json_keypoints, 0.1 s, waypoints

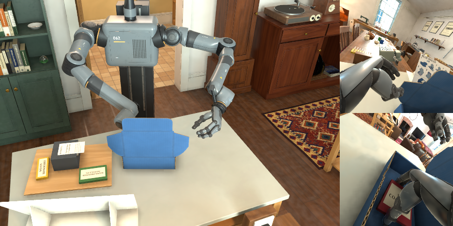R 573 118 820, 2 2 -100, 16 99 3, 92, tips 17 -12 122, 28 98 126, 6 96 125, -17 96 121. L 635 330 1010, 34 -84 -43, -93 -36 -2, 31, tips 17 -23 123, 26 -71 125, 6 -71 124, -13 -40 66. Base. Camera 1665 204 1829, -81 0 -58, 0 100 1
{"right": {"points": [571.1, 115.5, 940.0, 564.1, 62.8, 818.6, 582.4, 173.6, 821.5], "thumb": [16.9, -12.1, 122.1], "index": [28.2, 97.5, 126.1], "middle": [5.6, 95.9, 124.8], "ring": [-17.0, 96.4, 121.3]}, "left": {"points": [595.2, 430.4, 1062.1, 611.5, 320.6, 1010.0, 659.4, 339.3, 1010.9], "thumb": [16.8, -22.6, 123.4], "index": [25.7, -70.6, 124.9], "middle": [5.6, -70.6, 124.4], "ring": [-13.1, -39.9, 66.4]}, "base": [0.0, 0.0, 0.000]}

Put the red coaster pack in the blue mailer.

{"right": {"points": [570.8, 115.7, 936.3, 565.1, 71.0, 815.0, 581.2, 166.1, 817.6], "thumb": [17.0, 6.5, 126.7], "index": [27.5, 91.0, 128.1], "middle": [5.6, 88.8, 124.6], "ring": [-17.1, 92.5, 121.7]}, "left": {"points": [595.7, 430.5, 1062.4, 611.4, 320.7, 1009.8, 659.5, 339.2, 1010.7], "thumb": [17.0, -22.5, 123.4], "index": [25.2, -69.4, 124.4], "middle": [5.6, -70.2, 124.7], "ring": [-13.2, -40.0, 66.1]}, "base": [0.0, 0.0, 0.001]}
